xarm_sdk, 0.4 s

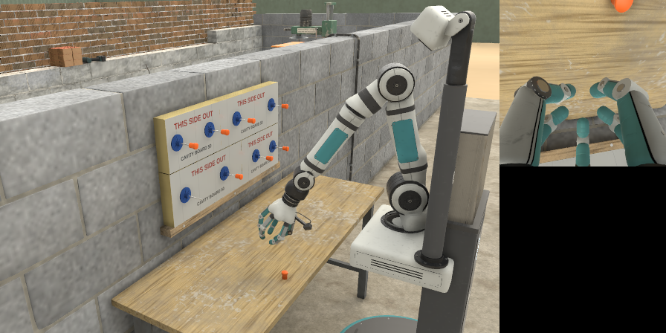R 473 160 112, 44 16 -89, 69 57 45, 41, tips 0 -29 146, 27 -9 147, 17 23 146, -17 23 146, -27 -9 146. Base. Camera -205 1345 882, 50 -79 -35, -85 -53 -2
arm.set_servo_cartesian([473.2, 160.3, 111.7, 153.3, 7.7, 125.3])
arm.set_gripper_position(222)
arm.move_thumb(0.0, -28.5, 146.1)
arm.move_index(27.5, -8.9, 146.6)
arm.move_middle(16.7, 23.4, 146.2)
arm.move_ring(-16.6, 23.3, 146.2)
arm.move_little(-27.0, -8.6, 146.1)
base.move(0.0, 0.0, 0.0)

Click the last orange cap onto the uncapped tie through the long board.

arm.set_servo_cartesian([412.4, 200.1, 88.7, 170.9, 1.7, 126.2])
arm.set_gripper_position(225)
arm.move_thumb(0.0, -28.6, 146.1)
arm.move_index(27.7, -8.5, 146.4)
arm.move_middle(16.9, 23.6, 146.3)
arm.move_ring(-16.8, 23.4, 146.3)
arm.move_little(-27.6, -8.5, 145.9)
base.move(0.0, -0.1, 0.0)
